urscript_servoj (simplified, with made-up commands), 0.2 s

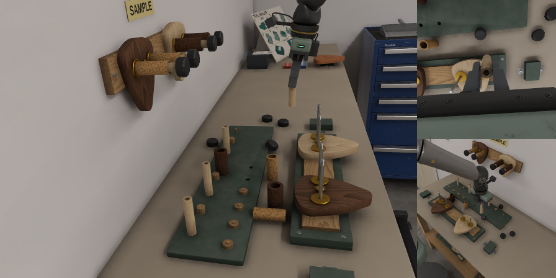R joints 16 9 -10 111 8 50 -30, 470 -181 203, 19 0 -98, 0 -100 0, 18. Torso joints 533. Base. Camera 430 763 482, 27 -87 -42, -96 -26 -9
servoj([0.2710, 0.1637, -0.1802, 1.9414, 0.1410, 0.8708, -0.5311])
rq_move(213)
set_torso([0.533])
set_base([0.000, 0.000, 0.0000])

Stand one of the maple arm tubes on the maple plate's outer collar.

servoj([0.2604, 0.0372, -0.1828, 2.0361, 0.1062, 0.9061, -0.5045])
rq_move(255)
